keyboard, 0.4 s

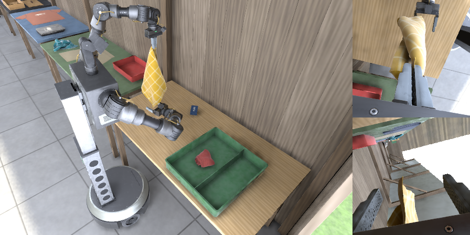R -179 1105 1404, -77 4 63, -63 0 -77, 90. L -142 649 1463, 0 100 0, -73 0 -68, 3. Base. Camera 1252, 1 66 75, 100 -1 0

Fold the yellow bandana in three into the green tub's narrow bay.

R> a1 w1 x40 L> x2
